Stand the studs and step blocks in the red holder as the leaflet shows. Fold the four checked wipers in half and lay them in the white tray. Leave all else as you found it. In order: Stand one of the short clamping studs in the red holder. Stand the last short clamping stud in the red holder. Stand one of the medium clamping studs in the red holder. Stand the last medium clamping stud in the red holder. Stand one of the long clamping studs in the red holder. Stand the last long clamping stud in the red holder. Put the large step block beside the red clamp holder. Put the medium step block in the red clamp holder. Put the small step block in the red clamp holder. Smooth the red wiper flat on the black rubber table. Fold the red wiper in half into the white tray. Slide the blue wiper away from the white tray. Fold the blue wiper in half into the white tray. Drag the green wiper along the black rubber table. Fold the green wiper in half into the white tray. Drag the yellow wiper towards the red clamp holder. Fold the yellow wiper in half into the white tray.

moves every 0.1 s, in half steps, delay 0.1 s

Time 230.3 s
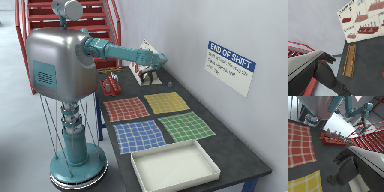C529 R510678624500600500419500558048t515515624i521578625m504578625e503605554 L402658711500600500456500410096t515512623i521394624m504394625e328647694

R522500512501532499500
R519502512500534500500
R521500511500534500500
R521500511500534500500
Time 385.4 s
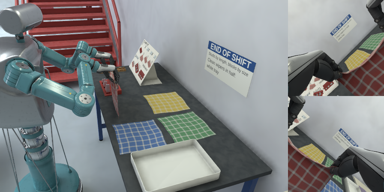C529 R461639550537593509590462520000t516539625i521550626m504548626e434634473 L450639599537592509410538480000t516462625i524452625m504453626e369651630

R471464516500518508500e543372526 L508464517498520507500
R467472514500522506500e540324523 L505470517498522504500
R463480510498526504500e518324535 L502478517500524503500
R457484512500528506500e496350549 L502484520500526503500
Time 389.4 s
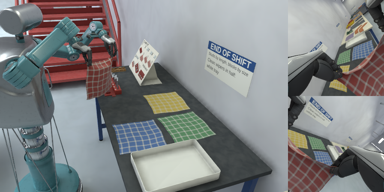C529 R422622569521597485578474443000t516539625i521550626m504548626e410563524 L451622610521597486422525557000t516461625i524452625m504453626e374631642

hold
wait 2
B503498497
B509493490
B517487482
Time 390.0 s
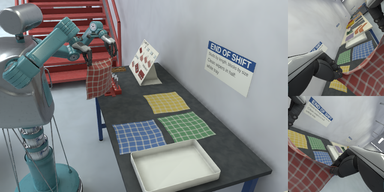C529 R422622568521597484578474443000t516539625i521550626m504548626e410563524 L452622609521597485422526557000t516461625i524452625m504453626e374631642

B525481474
B532475466
B537470460
B542465454
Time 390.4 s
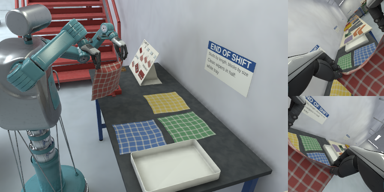C529 R442622553519597482571474435000t516539625i521550626m504548626e426563509 L476622590519597483428525565000t516461625i524452625m504453626e403631631

B546462450
B550459446
B552458444
B552457443
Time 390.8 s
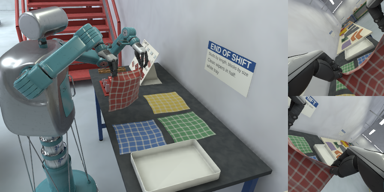C529 R471622524516597479560474424000t516539625i521550626m504548626e448563484 L510622556516597481440525576000t516461625i524452625m504453626e444631608

B552457442
B551457443
B549459446
B546462450
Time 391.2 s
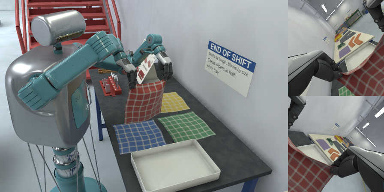C529 R492622493513597477548474416000t516539625i521550626m504548626e461563461 L536622518513597478452525584000t516461625i524453625m504453626e474631584

B542466455
B536471461
B530476467
B524481474
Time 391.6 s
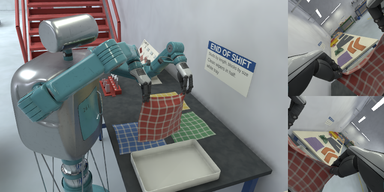C529 R507623464509597476537474411000t516539625i521550626m504548626e473563435 L554623483510597477463525590000t516461625i524452625m504453626e502631555

B517487481
B509493490
hold
L497498506
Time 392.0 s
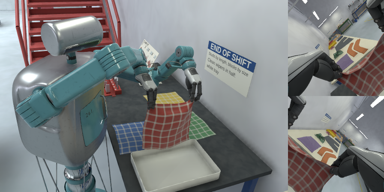C529 R511623453508597476532474409000t516539625i521550626m504548626e476563423 L559623470509597477468525591000t516461625i524452625m504453626e513631541

hold
hold
hold
hold
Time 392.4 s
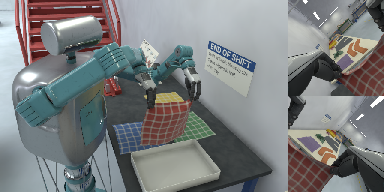C529 R511622454508597475532474409000t516539625i521550626m504548626e476563424 L558622471509597476468525591000t516461625i524452625m504453626e513631542

hold
hold
hold
hold
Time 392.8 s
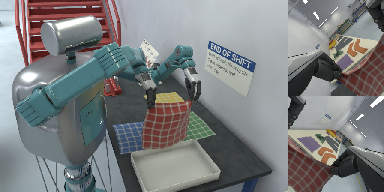C529 R511622454508597475532474409000t516539625i521550626m504548626e476563424 L558622471509597476468525591000t516461625i524452625m504453626e513631542

hold
hold
hold
hold
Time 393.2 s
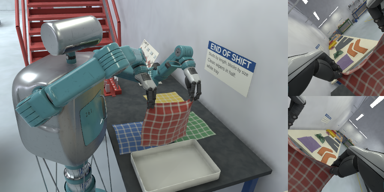C529 R511622454508597475532474409000t516539625i521550626m504548626e476563424 L558622471509597476468525591000t516461625i524452625m504453626e513631542

hold
hold
hold
hold
